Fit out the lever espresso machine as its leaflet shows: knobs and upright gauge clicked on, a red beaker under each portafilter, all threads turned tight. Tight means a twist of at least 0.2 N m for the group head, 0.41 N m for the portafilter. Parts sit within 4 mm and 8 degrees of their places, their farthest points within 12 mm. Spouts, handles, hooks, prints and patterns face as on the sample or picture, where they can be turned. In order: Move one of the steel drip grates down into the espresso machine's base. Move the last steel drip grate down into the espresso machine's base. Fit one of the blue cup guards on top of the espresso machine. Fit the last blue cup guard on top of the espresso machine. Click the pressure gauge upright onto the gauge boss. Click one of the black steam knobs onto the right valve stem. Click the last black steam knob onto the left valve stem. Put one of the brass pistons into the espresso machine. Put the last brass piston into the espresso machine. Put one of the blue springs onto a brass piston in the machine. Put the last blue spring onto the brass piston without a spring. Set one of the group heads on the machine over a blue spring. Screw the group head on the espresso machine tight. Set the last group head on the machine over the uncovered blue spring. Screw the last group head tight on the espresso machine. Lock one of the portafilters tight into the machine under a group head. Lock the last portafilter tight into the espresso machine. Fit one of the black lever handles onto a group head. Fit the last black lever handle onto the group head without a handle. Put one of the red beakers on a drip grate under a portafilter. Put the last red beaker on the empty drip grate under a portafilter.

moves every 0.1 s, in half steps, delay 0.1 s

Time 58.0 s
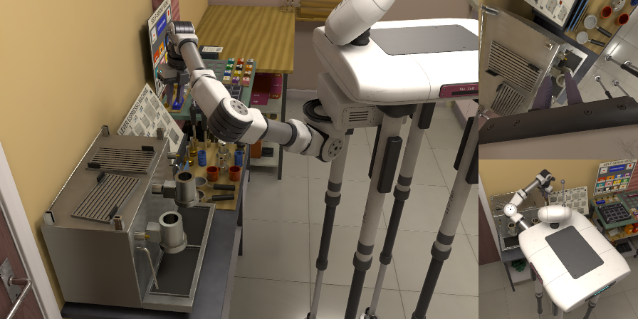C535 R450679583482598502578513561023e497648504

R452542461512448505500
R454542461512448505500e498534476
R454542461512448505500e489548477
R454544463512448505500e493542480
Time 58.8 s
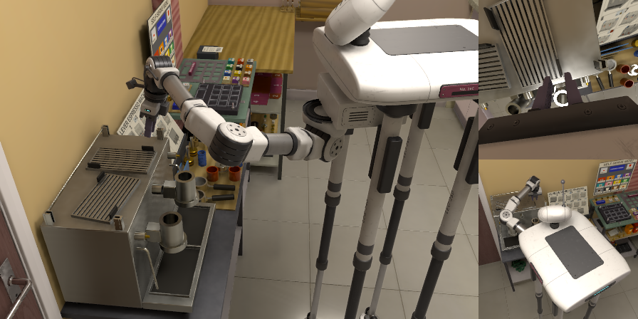C535 R431698568475597503515501599023e497659494

R494520496502494502500
hold
hold
hold
R498514506500502500500
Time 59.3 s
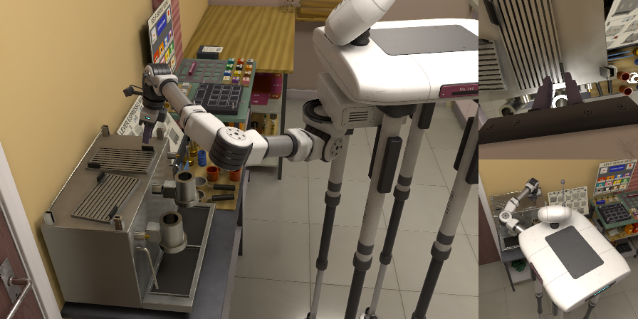C535 R430702567474597503511500599023e497662493

R497530512
R497538512500504500500
R497538510
R498534506
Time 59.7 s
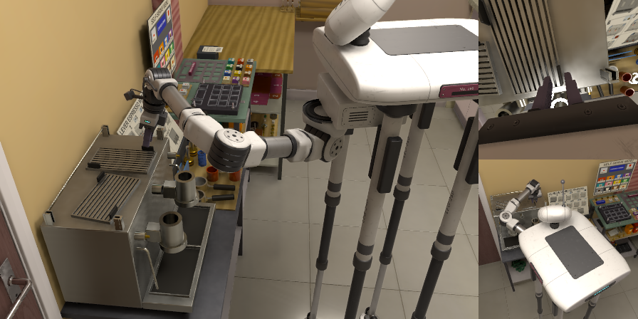C535 R429707569474597503513500599023e496664493

R500528502
R502516500
hold
R500500500
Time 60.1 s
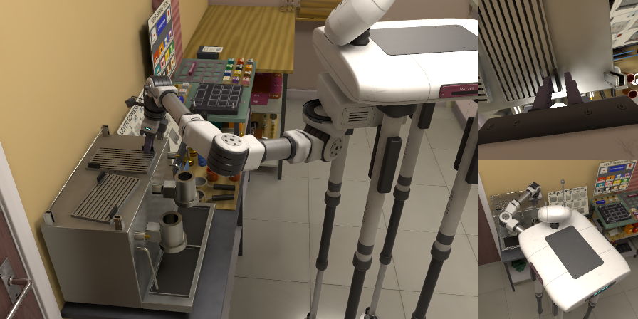C535 R429712569474597504513500599023e496667493

R500500500500500500477
hold
R500500500
hold
hold
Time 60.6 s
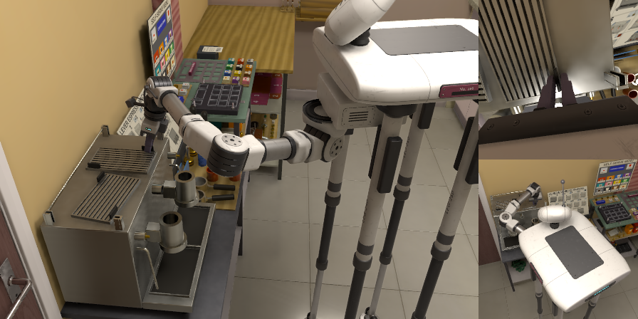C535 R429713569474597504513500599006e496667493

hold
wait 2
R502488498498502500500
R508476493498504500500
R525472482500510500500
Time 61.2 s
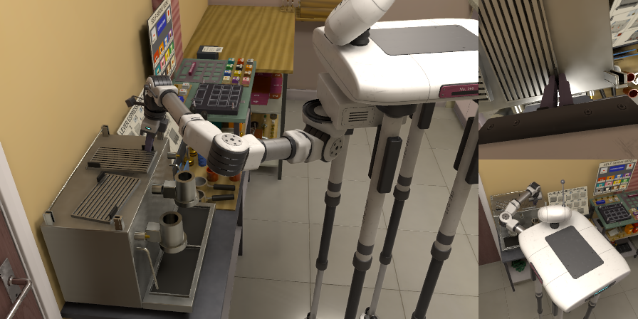C535 R430711569475597503514500599005e496666493

R544474467500518498500
R559476454498526498500
R567480448498530498500
R565486450498530498500
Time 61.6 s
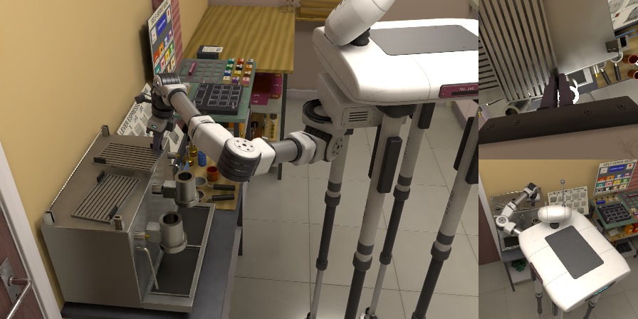C535 R440706561476597507529500596005e503665486

R559490454498526498500
R546492465498520498500
R532496476498514500500
R515498489
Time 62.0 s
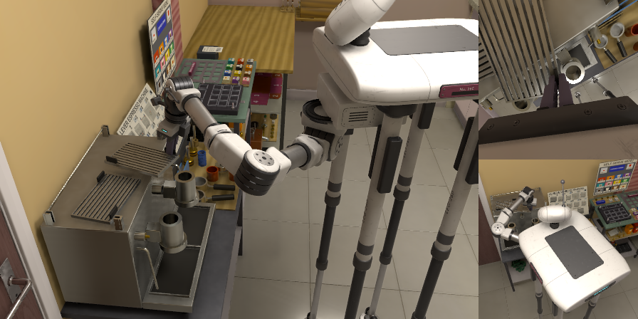C535 R451704553479597510545501589005e513667475

R504500496500502500500
R500498500
hold
R502498498
R519498487500508502500
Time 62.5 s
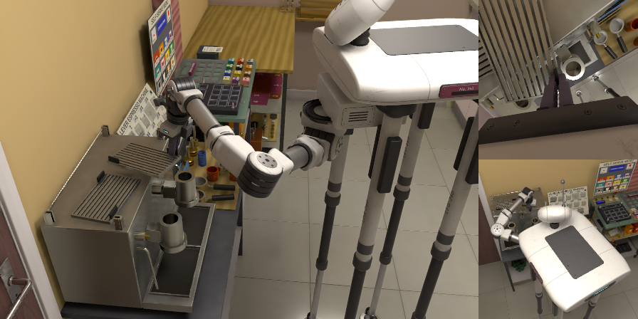C535 R452704552480597510547501588005e515668474

R538498470500518502500
R561498454500526500500e557530460
R578500441500534498500e571542454
R584504437500538500500
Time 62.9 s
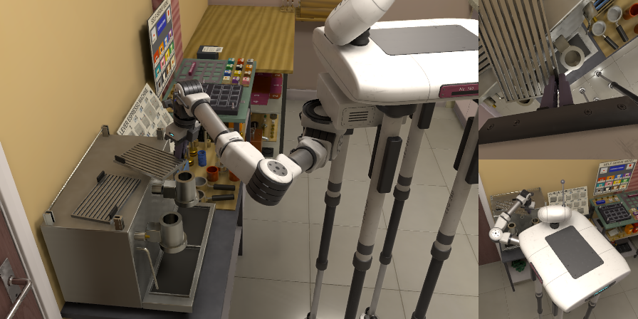C535 R459704546481597512557501582005e523671468

R586510435500540500500
R586518435500540500500
R584528435500540500500e614538469
R582540439502538500500e620540478
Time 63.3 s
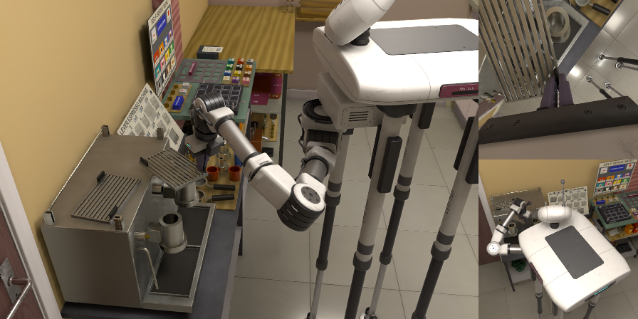C535 R477706532485597517578501563005e542683459

R578550443502538502500e621544486
R569562448502536502500e616550497
R561574452502532502500e602566506
R551584457502530502500e587582514
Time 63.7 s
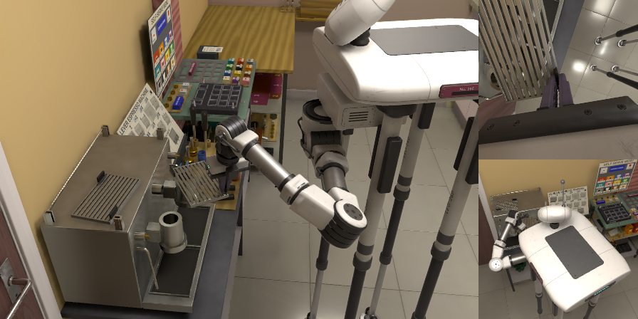C535 R493717520490597522592501538005e567692455

R539592460504528502500e581562519
R524596463504526504500e575536521
R510598465502524504500
R494598466502520504500
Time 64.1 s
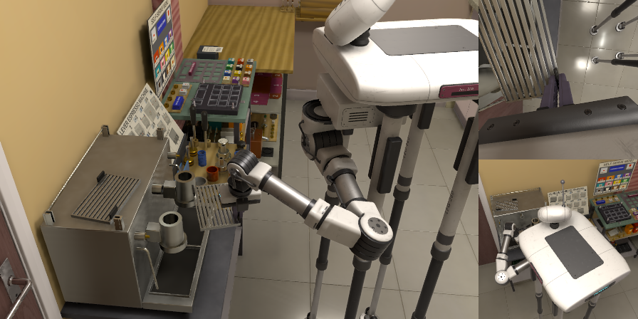C535 R502736511493596526598502518005e585705459

R478598467502518502500
R460590463502518502500
R444580462502516504500
R430568461502514504500
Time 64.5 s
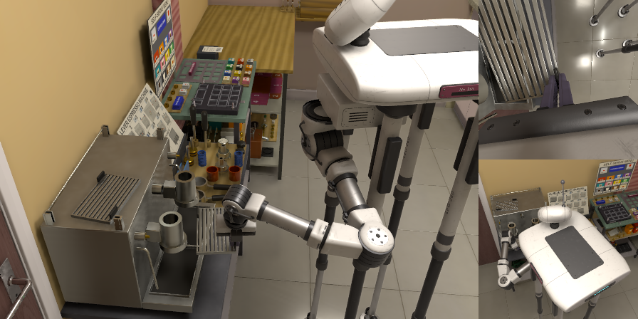C535 R498757504496596528600503504005e586715461

R422558461502512502500
R414550460502510502500e422518497
R410544460502510504500e420518501
R414536464502508504500e422512503
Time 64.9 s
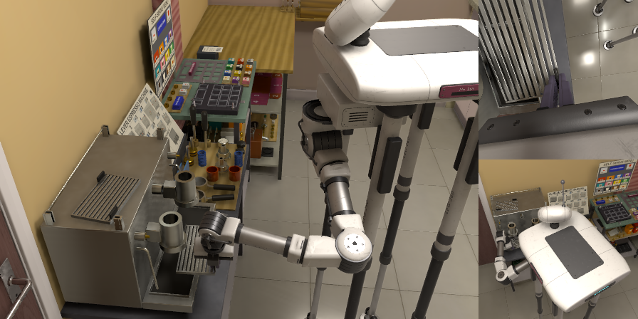C535 R482771495498596530600504494005e572719461

R424530469502506504500
R447526479
R471522490502502502500
R486512497
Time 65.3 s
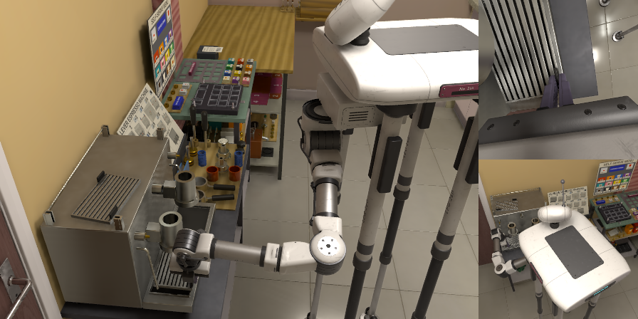C535 R466779489498595530599506489005e558722461

hold
hold
hold
hold
hold
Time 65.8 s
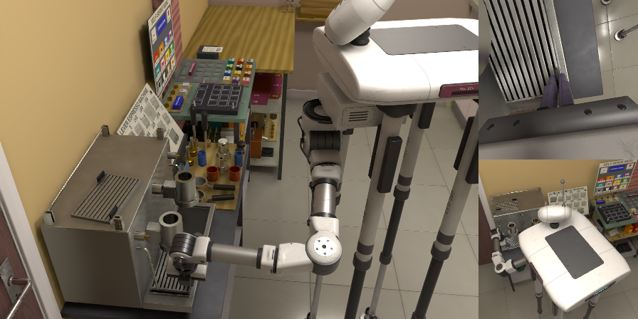C535 R465780489498595531599506489005e556722462

R500496500
hold
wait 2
R498512500502500500500
R498522500
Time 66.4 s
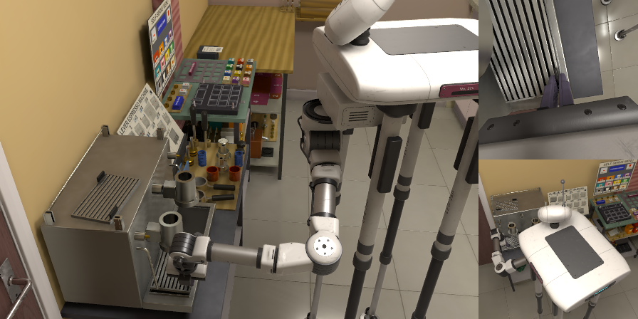C535 R465780489498595531599506489005e556722462

R502518494
R505506488
R505506490498500498500
R502508494495500492500
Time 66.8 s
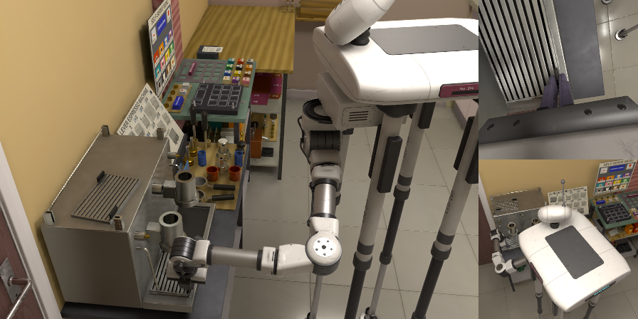C535 R465783488497595531599507489005e557723462

R502510496493500490500
R502512496493500490500
R502512496494500494500
hold
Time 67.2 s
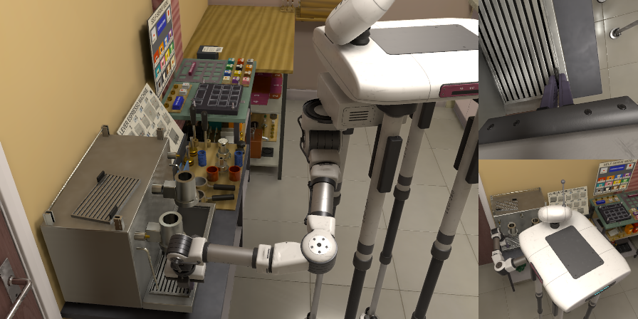C535 R464783488502596527599501489005e553721462

hold
R502502498504500500500
R500492500508500505500
R500484502509500509500
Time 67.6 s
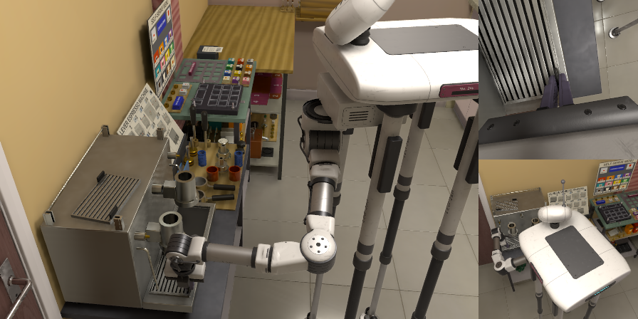C535 R464783488502596527599501489005e553721462

R498478502507500508500
R500484502
R500494502502500502500
hold
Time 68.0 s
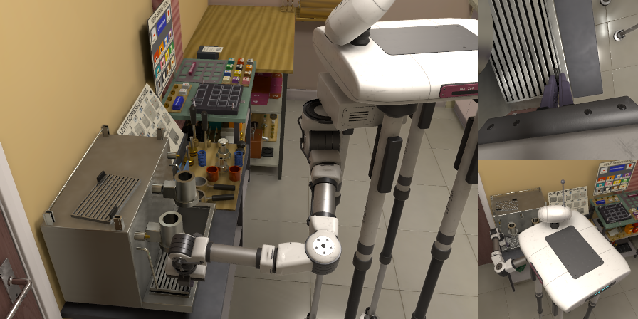C535 R464780488498595531599506489005e556721462

hold
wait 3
R500502502
hold
hold
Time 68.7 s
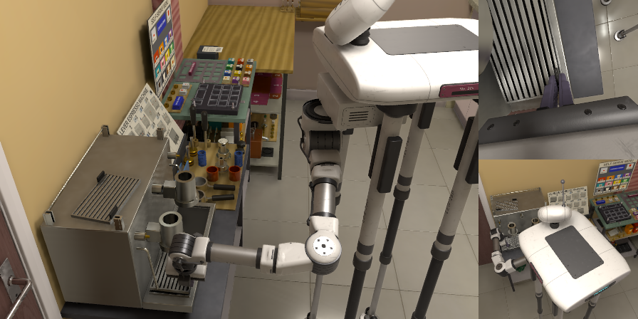C535 R464780488498595531599506489005e556722462

hold
R502496502506500500500
R502494504510500501500
hold
hold
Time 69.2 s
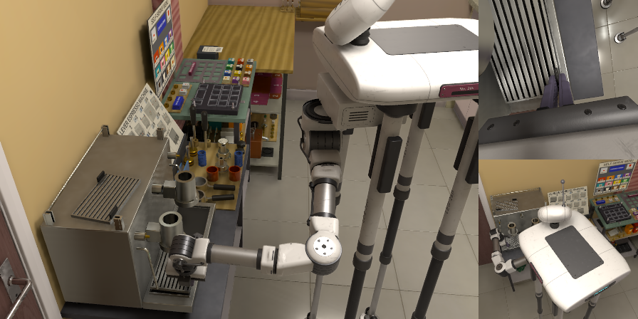C535 R465780489498594534599506489005e556722462

hold
R500506502
R500512502502498498500
R500516502
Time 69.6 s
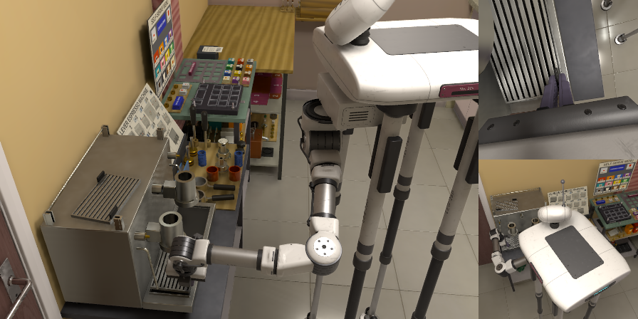C535 R465781489498594535599506489005e556723462

R500514502
R502508496
R505504490
R507504488500500500500
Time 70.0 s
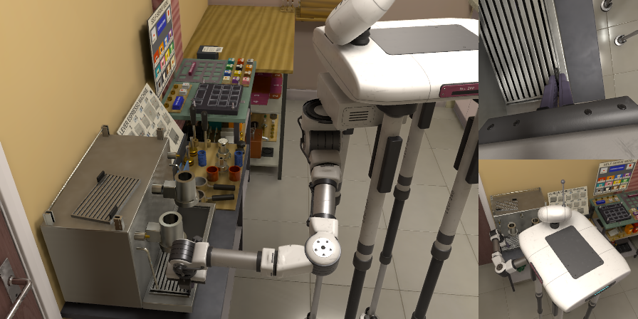C535 R465783489498594535599506490005e556724462

R507504488
R507506490496500494500
R506508494493498490500
R506512496491498489500
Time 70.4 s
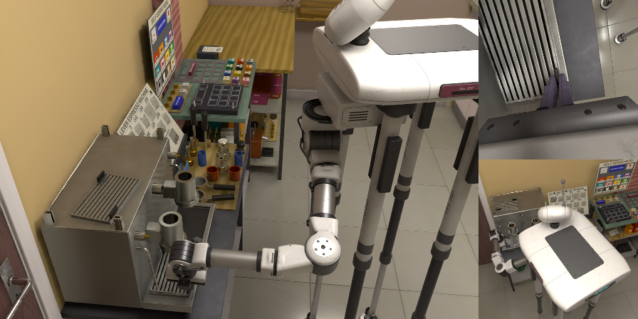C535 R465783488499594534599505489005e556723462

R506512496493498490500e486500501
hold
hold
hold
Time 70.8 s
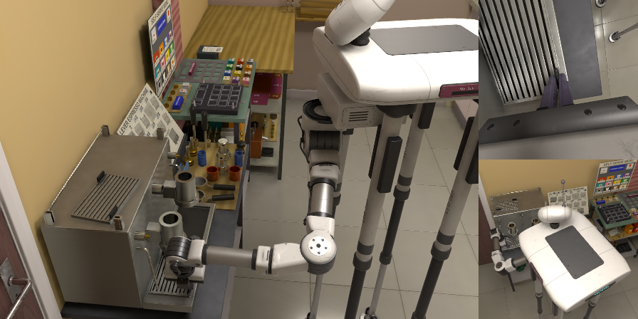C535 R464783488503595530599501489005e553722462

R506502498502498500500
R504492500504498502500
R504484504508498506500
R502478506508500506500
R502484504506500504500
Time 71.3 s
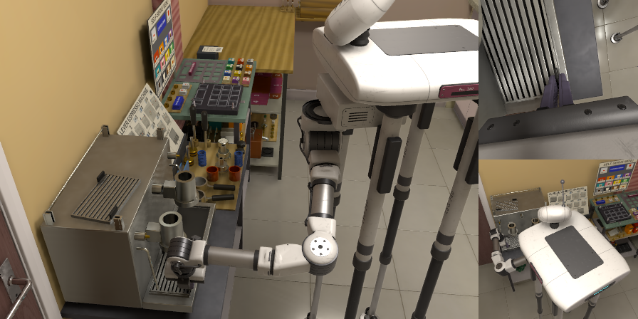C535 R465782488500595533599503490005e555723462

R500494500
hold
hold
R498504504
